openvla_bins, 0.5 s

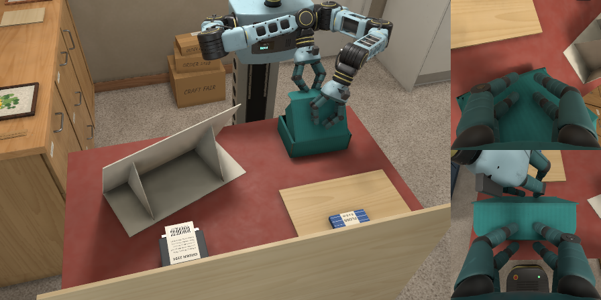R 287 -213 1312, 15 98 15, -97 17 -15, 22, tips 18 -19 131, 19 19 131, -19 19 131, -19 -19 131. L 308 -93 1246, -37 87 33, -93 -33 -17, 22, tips 19 20 131, 19 -19 131, -19 -19 131, -19 19 131. Base. Camera 975, 0 -69 -72

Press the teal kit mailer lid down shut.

128 149 150 128 128 128 51 128 128 128 128 128 128 128 128 128 128 128 128 127 128 136 128 128 128 51 128 128 128 128 128 128 128 128 128 128 128 128 128 128 128
